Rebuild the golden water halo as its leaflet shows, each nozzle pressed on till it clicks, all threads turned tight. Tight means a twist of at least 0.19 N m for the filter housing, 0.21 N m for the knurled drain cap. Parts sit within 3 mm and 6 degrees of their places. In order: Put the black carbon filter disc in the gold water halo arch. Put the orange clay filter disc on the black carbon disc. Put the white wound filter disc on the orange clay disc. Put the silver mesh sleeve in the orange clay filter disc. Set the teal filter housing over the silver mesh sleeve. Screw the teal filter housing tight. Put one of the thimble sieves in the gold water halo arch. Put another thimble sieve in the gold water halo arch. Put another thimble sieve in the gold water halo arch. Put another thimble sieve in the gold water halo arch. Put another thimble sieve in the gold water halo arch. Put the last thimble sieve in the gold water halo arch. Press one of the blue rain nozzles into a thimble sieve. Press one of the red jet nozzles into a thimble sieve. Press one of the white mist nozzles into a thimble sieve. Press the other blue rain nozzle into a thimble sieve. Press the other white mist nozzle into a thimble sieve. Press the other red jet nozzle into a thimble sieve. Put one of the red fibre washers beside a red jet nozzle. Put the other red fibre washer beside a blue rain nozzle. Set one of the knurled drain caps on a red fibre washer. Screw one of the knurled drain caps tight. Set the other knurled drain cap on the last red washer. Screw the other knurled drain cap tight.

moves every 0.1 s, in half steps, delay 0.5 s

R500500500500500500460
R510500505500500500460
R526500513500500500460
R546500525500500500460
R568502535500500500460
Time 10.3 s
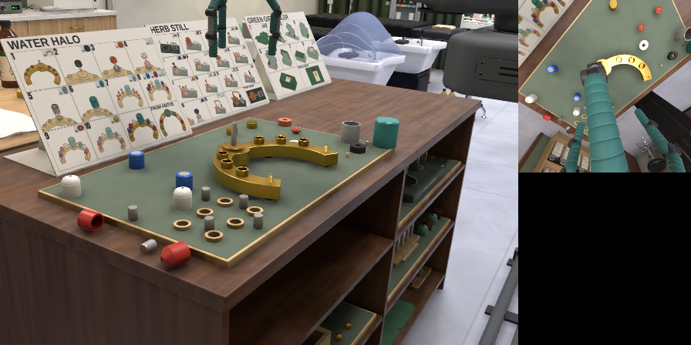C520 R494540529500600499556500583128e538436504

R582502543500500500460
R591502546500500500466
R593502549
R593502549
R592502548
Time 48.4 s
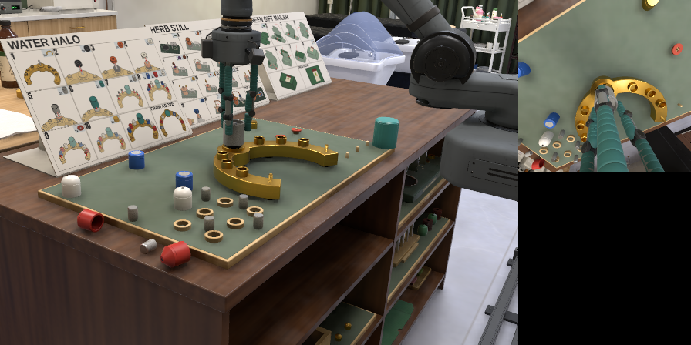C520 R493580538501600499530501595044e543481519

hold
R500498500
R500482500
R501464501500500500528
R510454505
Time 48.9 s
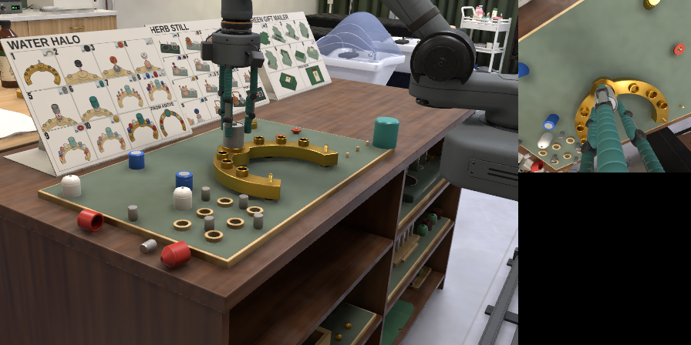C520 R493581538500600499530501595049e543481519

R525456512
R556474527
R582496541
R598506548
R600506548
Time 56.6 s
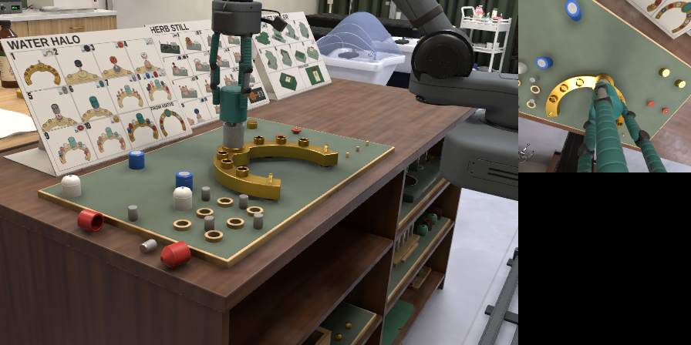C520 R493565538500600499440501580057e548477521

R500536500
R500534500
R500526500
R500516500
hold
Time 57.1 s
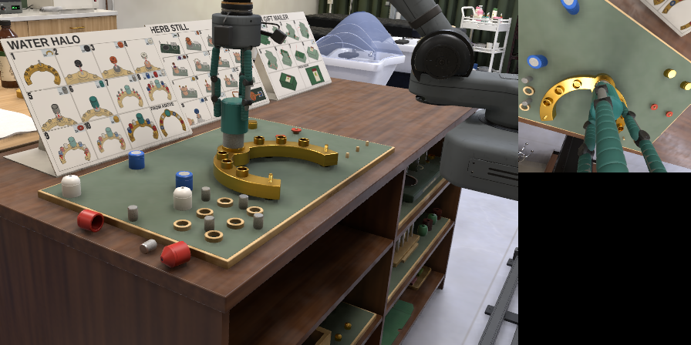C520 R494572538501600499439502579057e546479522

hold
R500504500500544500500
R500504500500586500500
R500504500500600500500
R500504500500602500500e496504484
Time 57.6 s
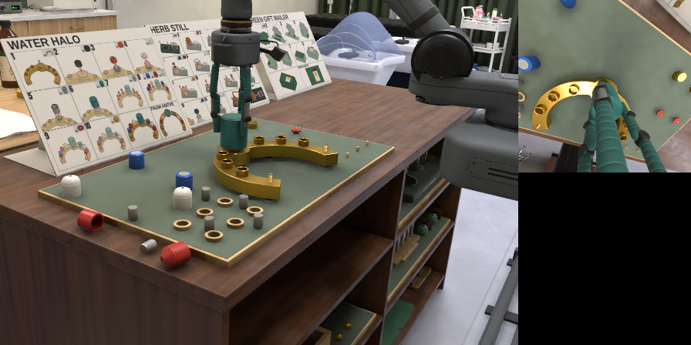C520 R494581538501600499439502579057e544481522

R500504500501602499500
R500504500501602499500
R500504500501602499500
R500504500501602499500
R500504500499602499500
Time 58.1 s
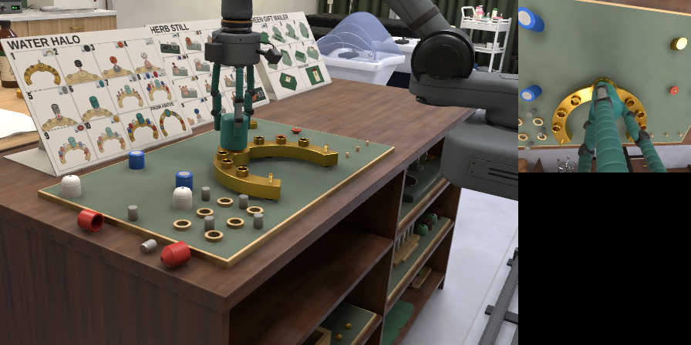C520 R494581538501600499476501597057e543481521

R500504500499602499500
R501504499500602497500
R501504499500602497500
R500504500500602497500
R500504500501602499500
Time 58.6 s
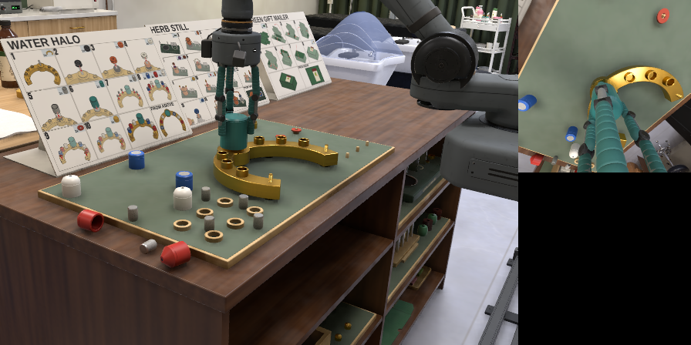C520 R494581538500600499573500569057e543482518

R500504500500602500500
R500504500500600500500
R500504500501600499500
R500504500500602497500
R500504500499602499500
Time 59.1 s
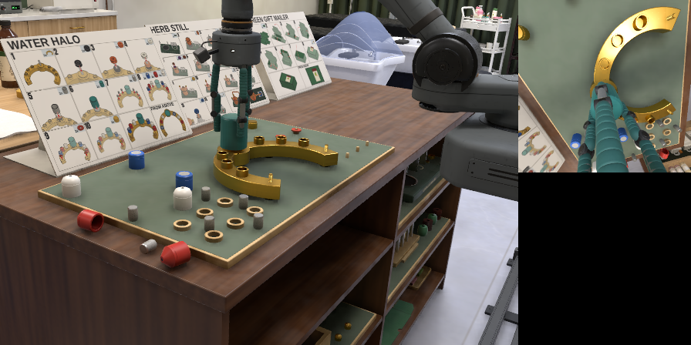C520 R494581538501600499598499480057e542483516

R501502501500602500500
R501502501501602499500
R501502501500596497500
R501502501499560499500
hold
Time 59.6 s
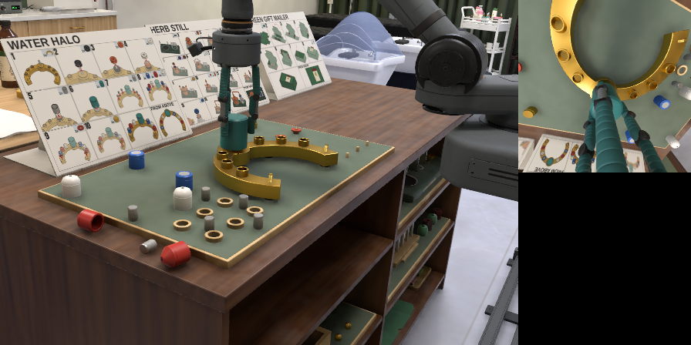C520 R494581538500600499540499408057e542485514

hold
hold
R501502501500500500510
hold
hold
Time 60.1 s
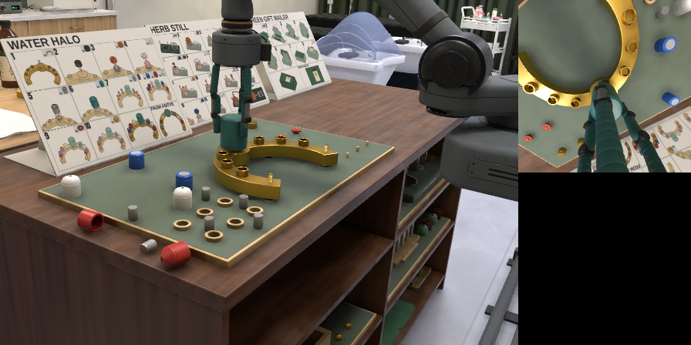C520 R494581538500600499459499409057e542486512

hold
R499500499500476500500
R499500499500432500500
R500500500500404500500
R500500500500396500500
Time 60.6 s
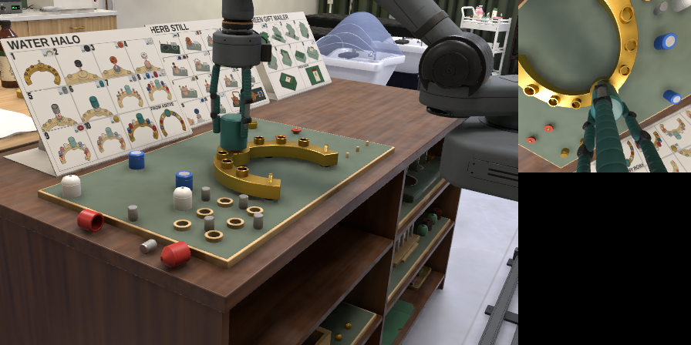C520 R494581538500600499458499409064e542486512

R500500500500394500500
R500500500500394500500
R500500500497394500500
R500500500497394500500e501498504
R500500500500396500500
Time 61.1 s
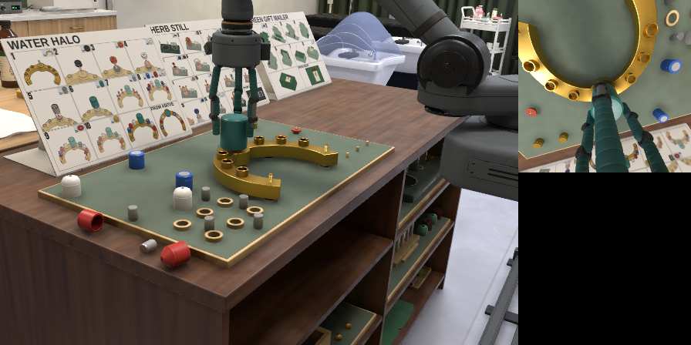C520 R494581538501600499500499400067e542485513

R499500499500396500500
R500500500499394501500
R500500503499394501500
R500500500500394500500
R499500499500394500500
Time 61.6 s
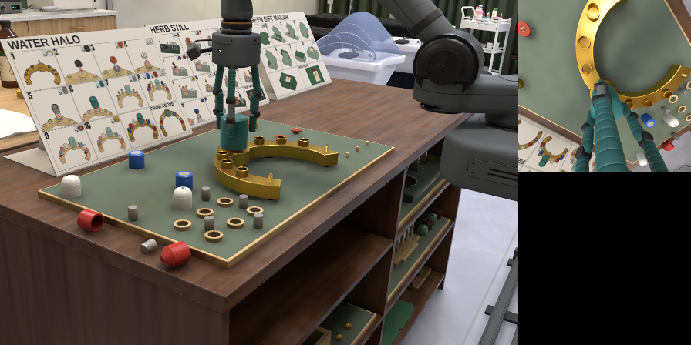C520 R494581538501600499579498439067e542484515

R500500500497396500500
R501500501497396500500
R500500500499396501500
R499500499500394500500
R500500500500394500500
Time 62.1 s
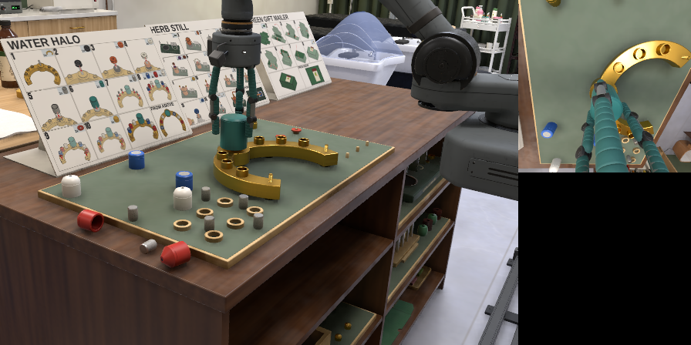C520 R494581538501600499590500543067e542482517

R500500500499396501500
R500498500499396501500
R500498500500394500500
R500500500500394500500
R500500500500396500500
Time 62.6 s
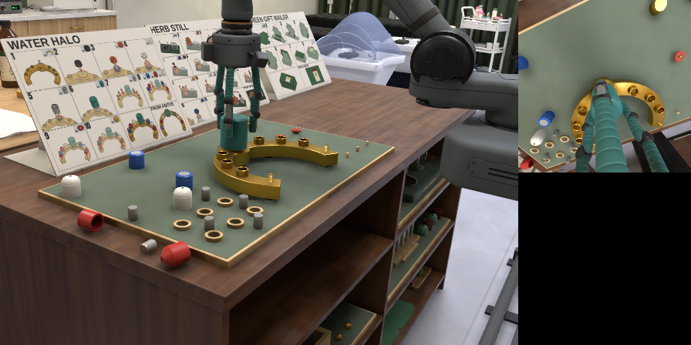C520 R494581538501600499511501599067e543481520

R500500500500396500500
R500500500499394499500
R500500500499394499500
R499500501499396501500
R500500500499420501500
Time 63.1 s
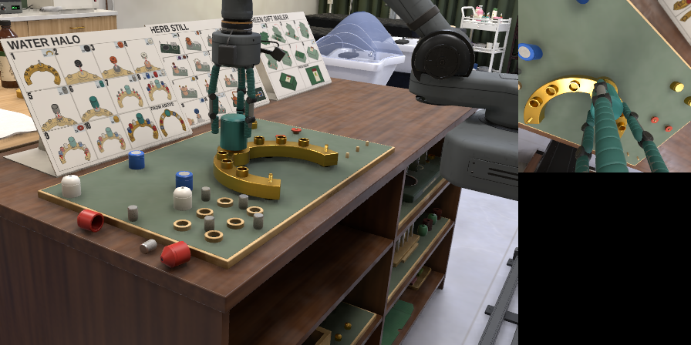C520 R494581538501600499429501570067e544481522

R500500500500462500500
R500500500500490500500
hold
R500500500500502500486
hold
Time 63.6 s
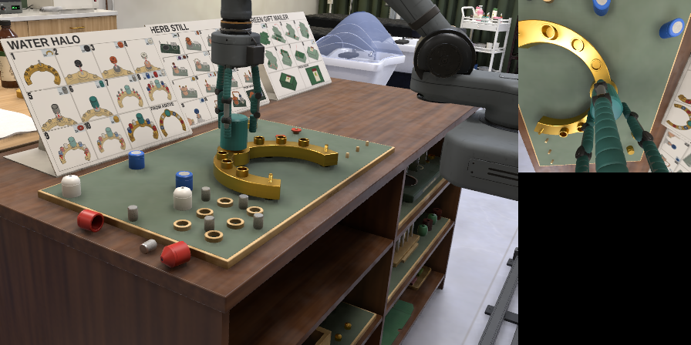C520 R494581538501600499405501468067e545481525

hold
hold
hold
hold
R500500500500524500495
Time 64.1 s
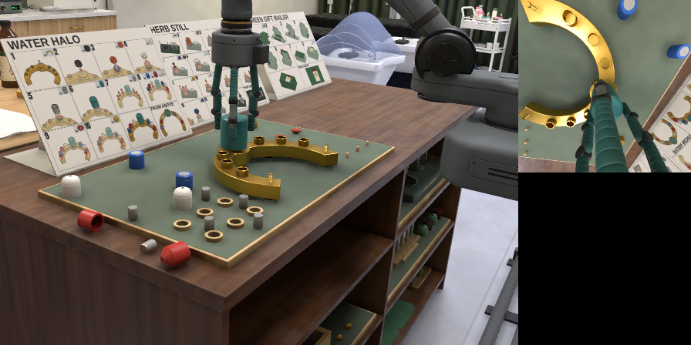C520 R494581538501600499412500452066e545481526

R500500500500568500500
R500500500500600500500e495496486
R500500500500608500500
R500500500500608500500
R500500500500608500500
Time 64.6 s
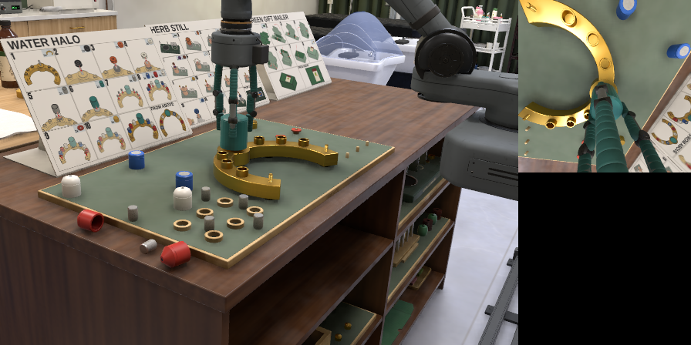C520 R494581538501600499412500452057e545481526

R500500500501610499500
R500500500501610499500
R500500500501608499500
R500500500499608499500
R500500500499610499500
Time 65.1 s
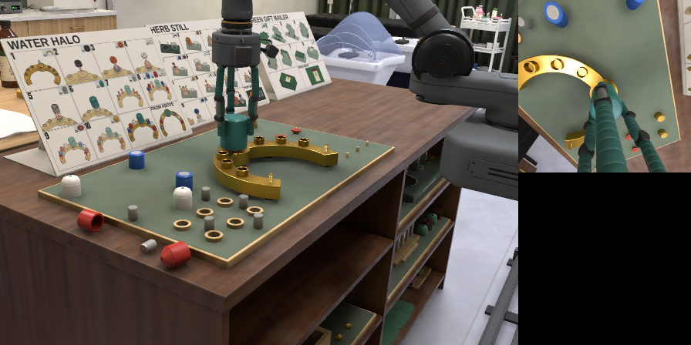C520 R494581538501600499403501525057e544481523

R500500500500610497500
R500500500500608497500
R500500500501608499500
R500500500501610499500
R500500500501610499500
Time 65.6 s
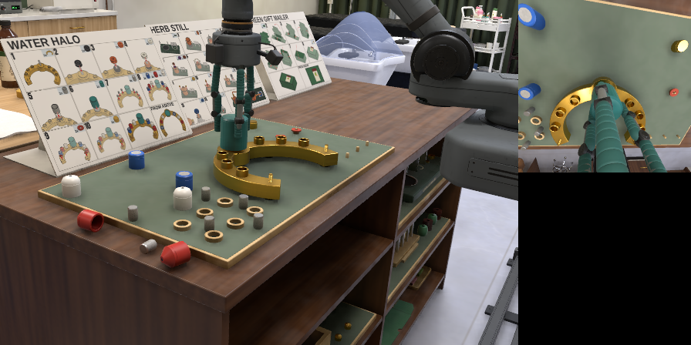C520 R494581538500600499483501599057e543481521

R500500500500608500500
R500500500500608500500
R500500500501608499500
R500500500500610497500
R501500501500610500500
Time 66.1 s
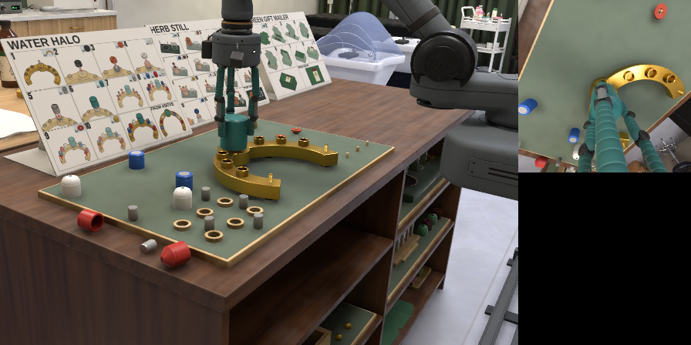C520 R494581538501600499577500564057e542482518

R501500501500608500500e500512486
R501500501501608499500
R501500501501608499500
R501500501501610499500
R501500501501610499500
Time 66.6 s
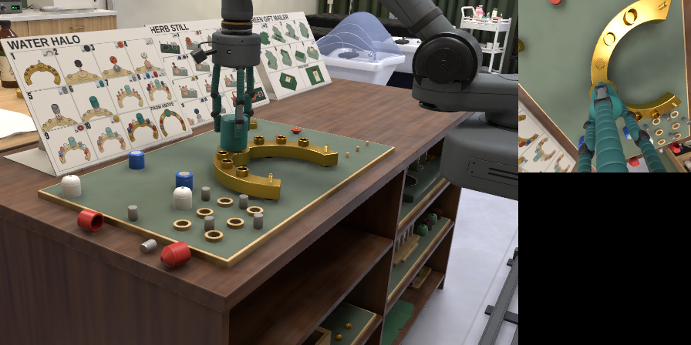C520 R494581538501600499594499466057e542483516

R501500501500608497500
R503500500500608497500
R503500500500584497500
R503500500500540497500
hold
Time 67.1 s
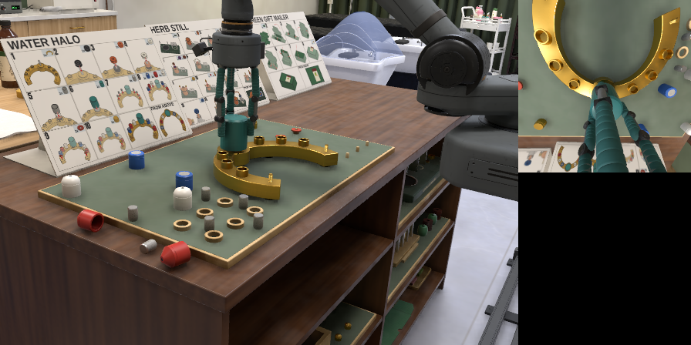C520 R493582538500600499529499404057e542485513

hold
R503500500500500497510
hold
hold
hold
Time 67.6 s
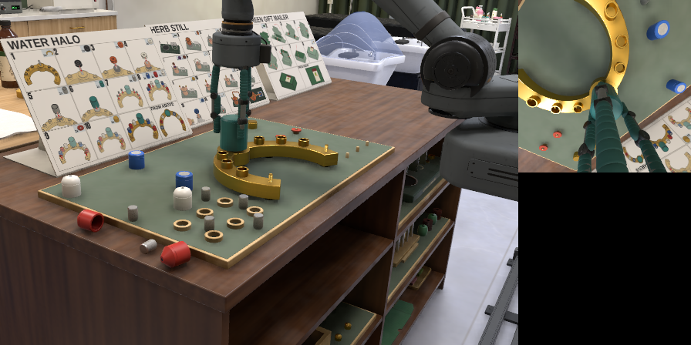C520 R493582538500600499442499418057e542487511

R499500499500490500500
R499500499500452500500
R500500500500412500500
R500500500500394500500
R500500500499392501500
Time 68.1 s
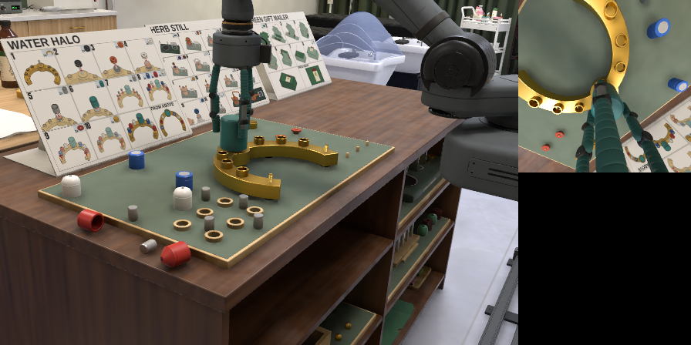C520 R494582538501600499442500419067e542487512

R500500500499392501500
R500500500499392501500
R500500500500392500500
R500500500500392500500
R500500500500392500500
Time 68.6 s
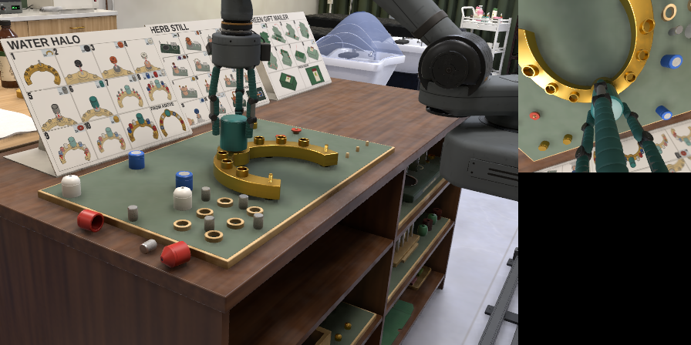C520 R494582538501600499483500401067e542486512

R500500500497392500500
R500500500497392500500
R500500500499392501500
R500500500499392501500
R500500500500392500500
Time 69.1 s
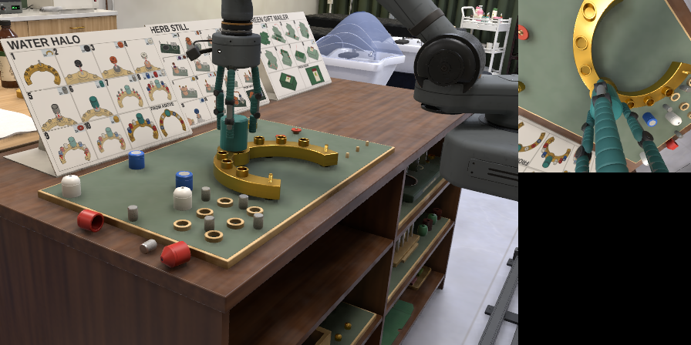C520 R494582538501600500583499444067e542484515

R500500500500392500500
R500500500499392501500
R500500500497392500500
R499500501500392500500
R499500501500392500500
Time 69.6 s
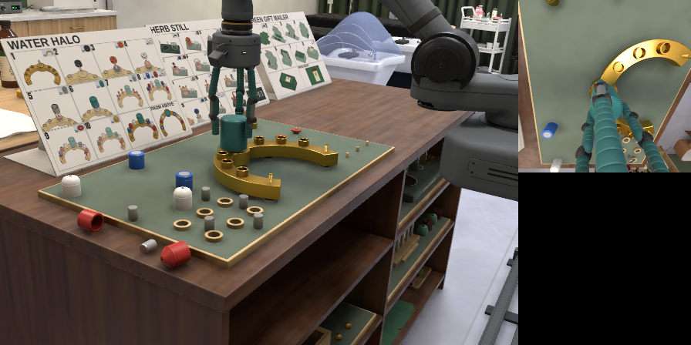C520 R494582538501600499594500533067e542482517

R500500500500392500500e501500504
R500500500499392501500
R499500499497390500500
R500500500500390500500
R500500500500392500500
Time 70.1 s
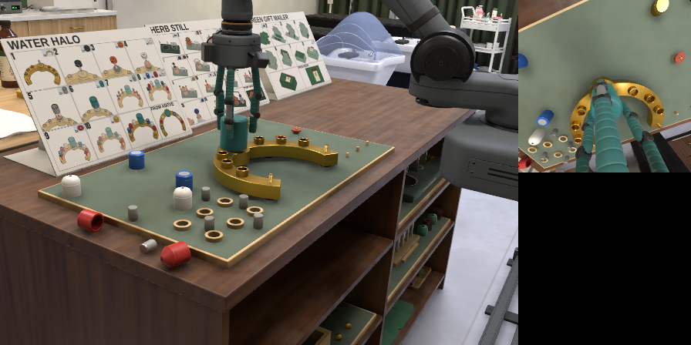C520 R494582538501600499509501600067e543481520

R500498500500392500500
R500500500500392500500
R500500500499392501500
R500500500499400501500
R499500501500438500500
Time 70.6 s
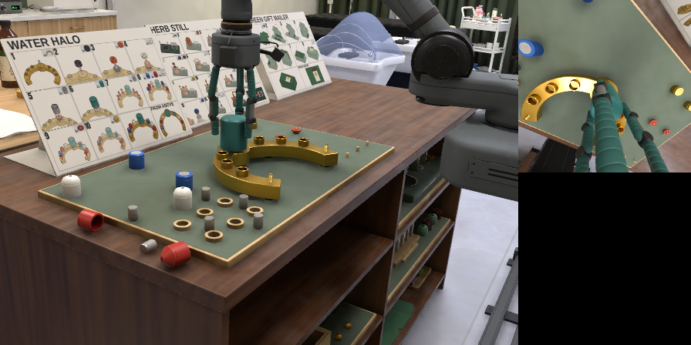C520 R494582538501600499419501558067e544481522

R500500500500478500500
hold
R500500500500502500486
hold
hold
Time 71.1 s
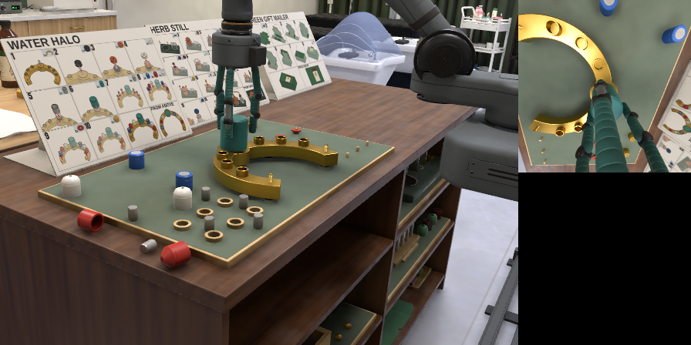C520 R494581538501600499407500462067e545481525

hold
hold
hold
R500500500500508500495
R500500500500546500500
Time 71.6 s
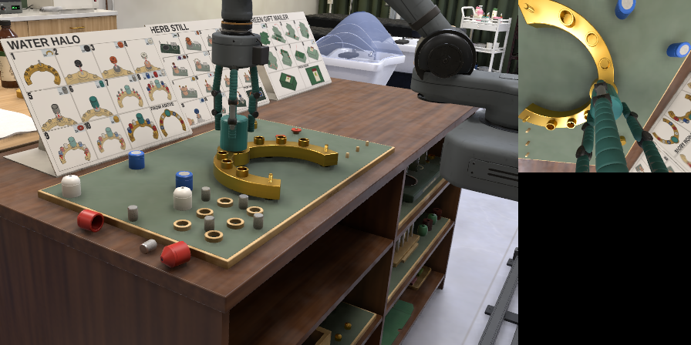C520 R494582538501600499411500453063e545481525

R500500500500588500500
R500500500500606500500
R500500500500608500500
R500500500499608499500e492500486
R500500500499608499500
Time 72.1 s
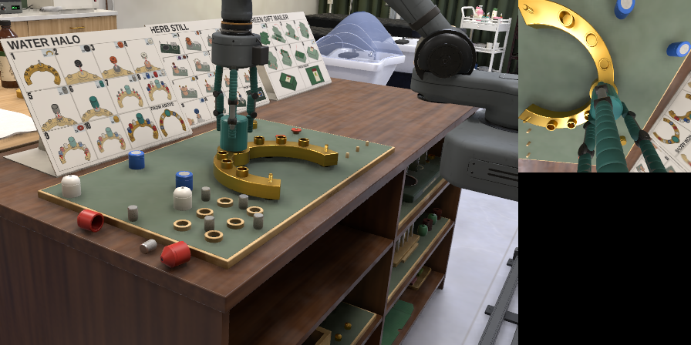C520 R494582538501600499410500456057e545481525

R500500500501610499500
R500500500501610499500
R500500500500608497500
R500500500500608497500
R501500499500608500500
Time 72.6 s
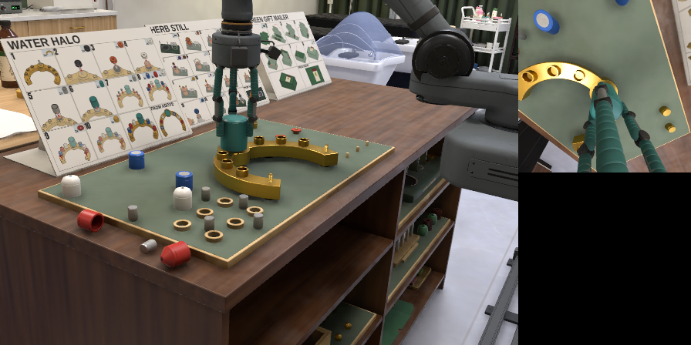C520 R494582538500600499407501537057e544481523

R501500499500610500500
R500500500500610500500
R500500500500608500500
R500500500501608499500
R500500500500608497500
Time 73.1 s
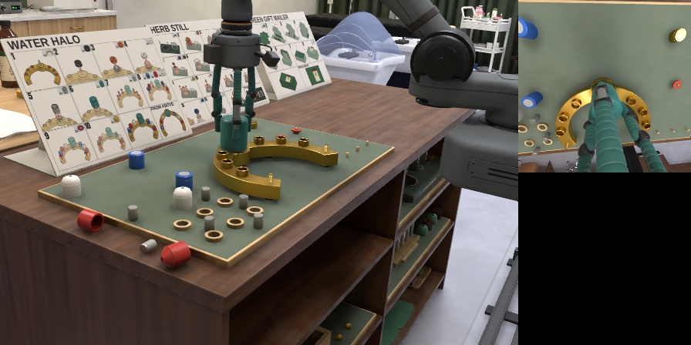C520 R494582538501600499495501600057e543481520

R500500500500610497500
R500500500501610499500
R500500500500608500500
R500500500501608499500
R500500500501608499500
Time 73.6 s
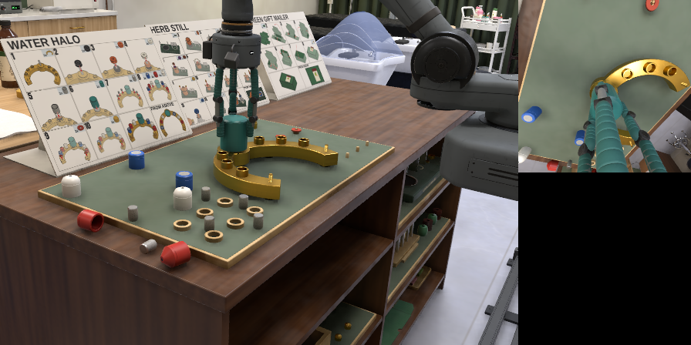C520 R494582538500600499584500554057e542482518

R500500500501610499500
R500500500501610499500
R501500501501608499500
R501500501501608499500
R501500501500608497500
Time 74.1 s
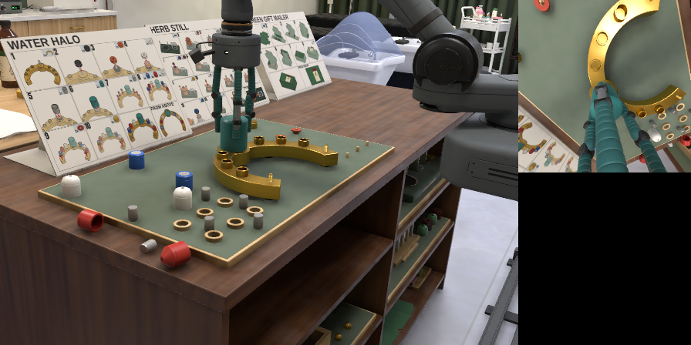C520 R494582538501600499589499455057e542484515

R501500501500610497500
R501500501500602497500
R501500501500562497500
R501500501500522497500
hold
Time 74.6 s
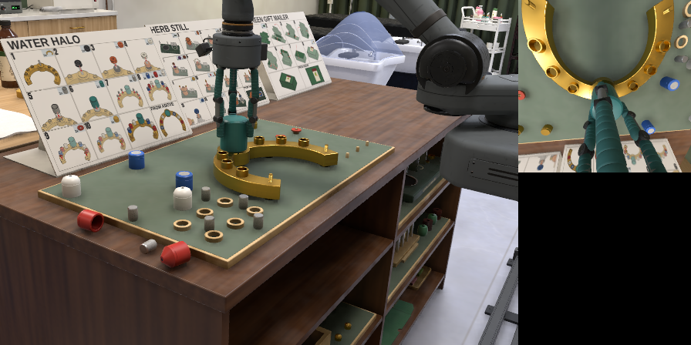C520 R494582538500600499506499400057e542485513

hold
R501500501500498500510
hold
hold
R500500497500500497500
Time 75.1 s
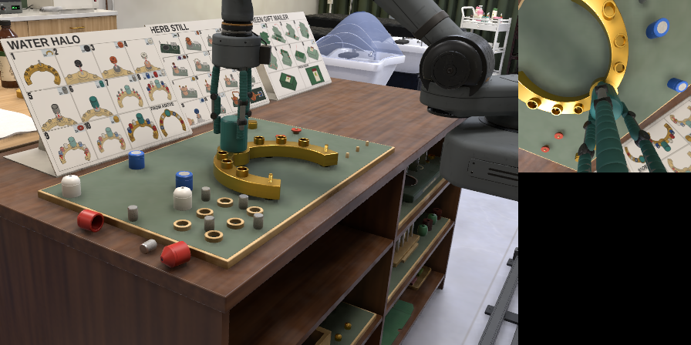C520 R493582538500600499441499420057e542487512

R500500497500492497500
R499500499500454500500
R500500500499416501500e501498501
R500500500499398501500
R500500500500394500500
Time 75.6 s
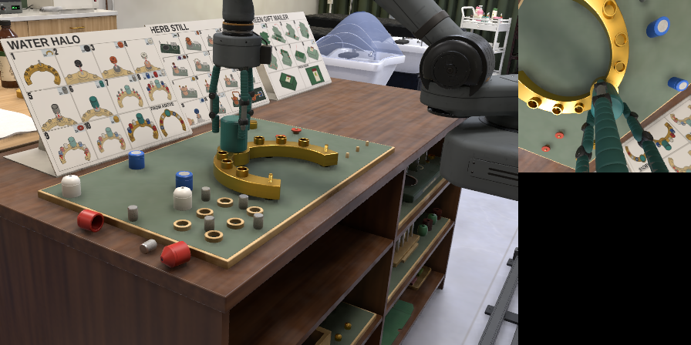C520 R494582538500600499441499419067e542487512

R500500500500394500500
R500500500499396501500
R500500500499396501500
R500500500500394500500
R500500500500394500500
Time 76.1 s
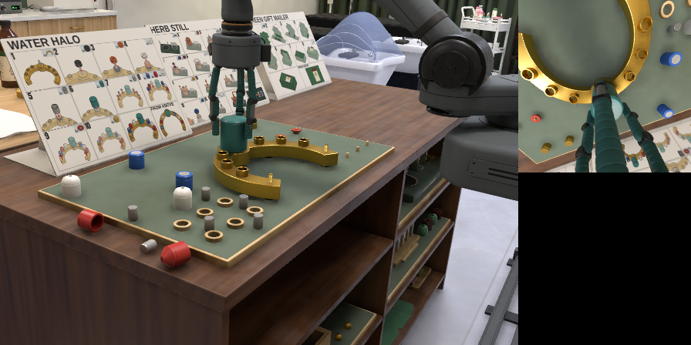C520 R494582538501600499490499401067e542486512

R500500500500396500500
R500500500499396501500
R500500500497394500500
R500500500499394499500
R500500500500396500500
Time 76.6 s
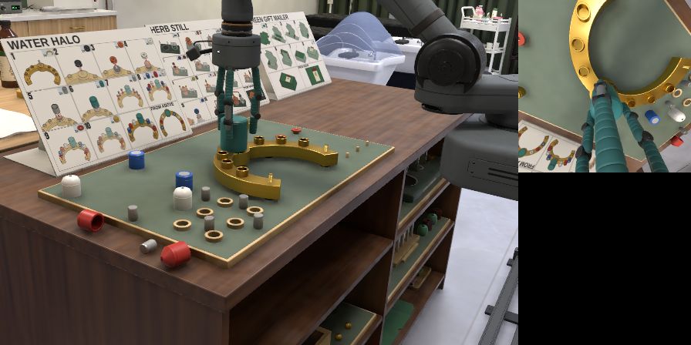C520 R494582538501600499572499431067e542484514

R500500500499396501500
R500500500499394501500
R499500501499394501500
R500500500499396499500
R500500500499396499500
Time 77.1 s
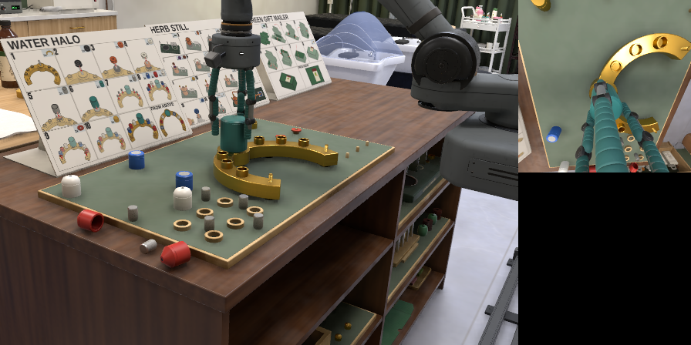C520 R494582538501600499594499534067e542482517

R500500500499394501500
R500500500499394501500
R500500500500396500500
R500500500500396500500
R500500500499396501500e501500504
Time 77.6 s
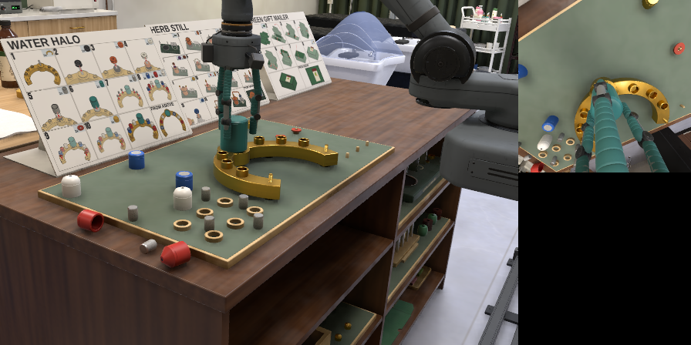C520 R494582538501600499521501598067e543481520

R500500500499394501500
R500500500500394500500
R500500500500396500500
R500500500500402500500
R500500500500440500500
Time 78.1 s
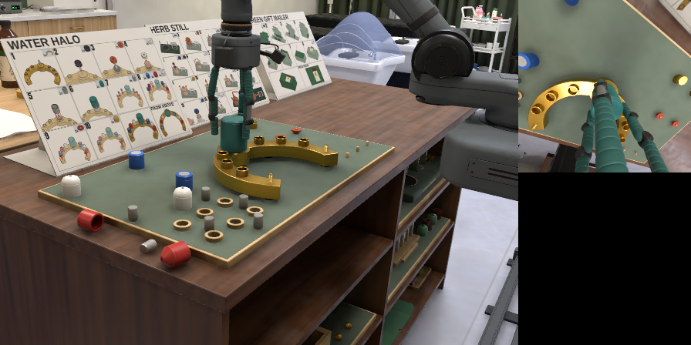C520 R494582538501600499436501577067e543481523

R500500500500480500500
hold
R500500500500500500486
hold
hold
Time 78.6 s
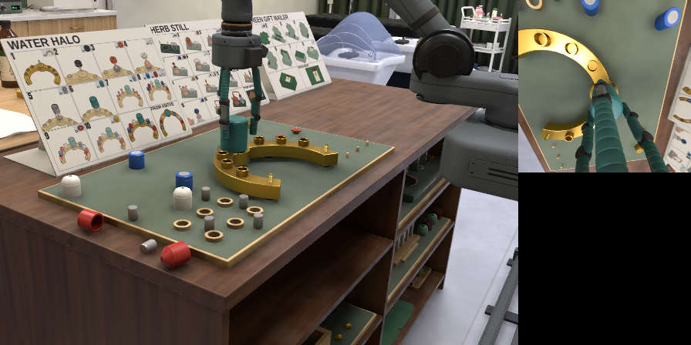C520 R494582538501600499402501479067e544481524

hold
hold
R500500500
R500500500500508500495
R500500500500544500500
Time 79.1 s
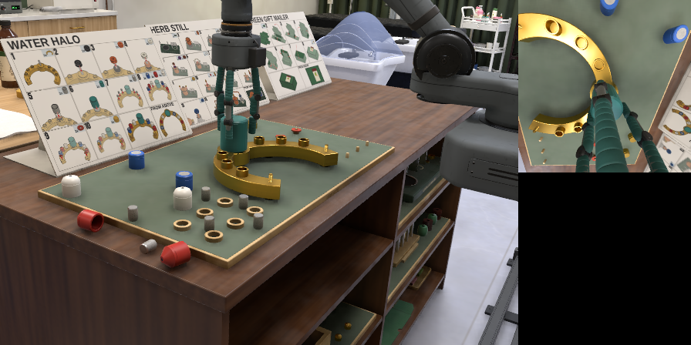C520 R494582538501600499405501470062e544481524

R500500500500580500500
R500500500500594500500
R500500500500598500500
R500500500500600500500
R500500500500598500500
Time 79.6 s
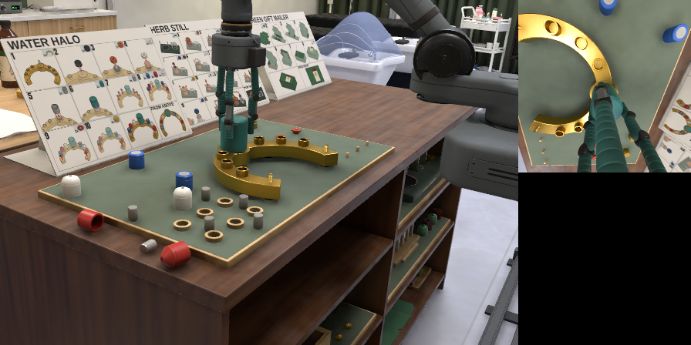C520 R494582538501600499404501472057e544481524

R500500500500598500500
R500500500500598500500
R500500500499598499500
R500500500499600499500
R500500500501600499500
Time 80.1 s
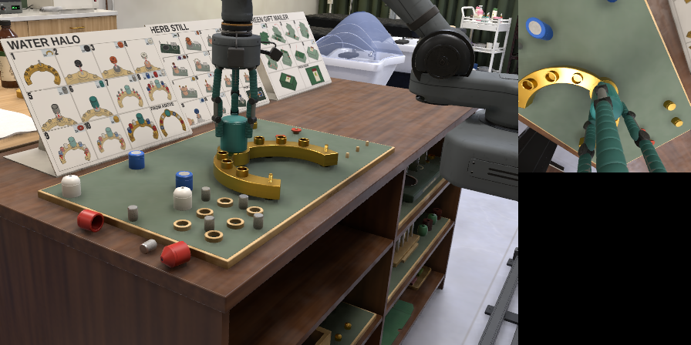C520 R494582538501600499417501555057e544481523

R500500500501598499500
R500500500501598499500
R500500500501598499500
R500500500501598499500e496506484
R500500500500598497500
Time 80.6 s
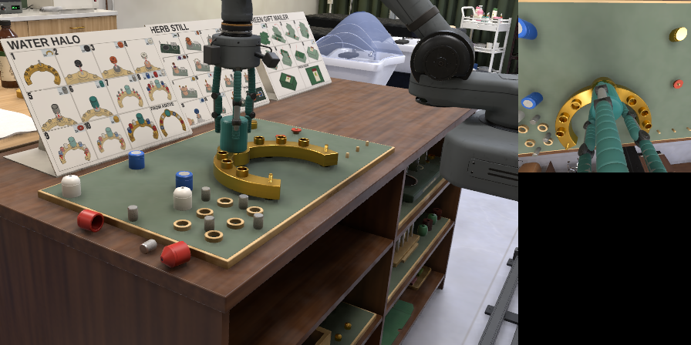C520 R494582538501600499486501599057e543481521

R500500500500600497500
R500500500501594499500
R500500497501566499500
R503500500501526499500
R500500500500508500500
